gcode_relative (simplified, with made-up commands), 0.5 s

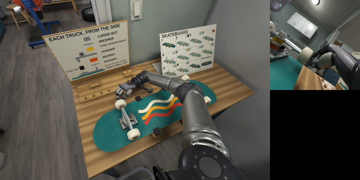R 470 -106 107, -33 73 -60, 1 64 77, 5, tips 13 26 105, 14 50 106, 6 37 62, -8 34 55. Base. Head -25 52. Camera 119 -34 636, 56 -26 -79, -42 -91 0

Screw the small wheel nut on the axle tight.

G91 G1 X-1.6 Y2.8 Z-0.1 A-39.7 B0.8 C0.0 S0.0
M100 (thumb) 1.7 20.3 -7.5
M100 (index) 2.4 -16.3 -8.5
M100 (middle) 0.1 0.1 -4.3
M100 (ring) 0.0 0.0 -3.1
